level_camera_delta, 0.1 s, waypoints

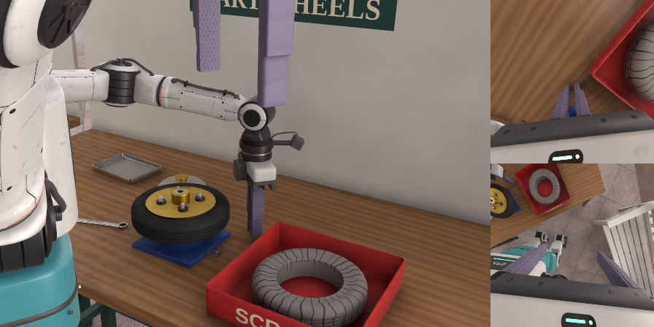R -6 128 522, 0 100 0, 44 0 -90, 128. L 27 593 1050, 0 100 0, 26 0 -97, 12. Base. Camera 620, 0 39 92, 100 -1 0

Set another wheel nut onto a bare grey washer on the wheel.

R500500500 L490448500500477500488 B500500500
